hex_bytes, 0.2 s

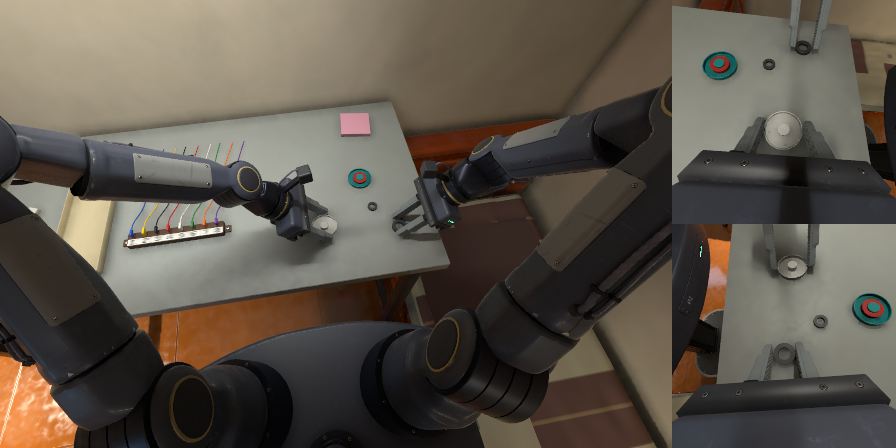R 140 617 354, -62 78 -10, -16 0 99, 31. L -27 617 353, 63 77 11, 17 0 -99, 56. Camera 634, 0 87 50, 100 0 0

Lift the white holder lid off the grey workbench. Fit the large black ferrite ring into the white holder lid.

800800800800800800D15800800800800800800998
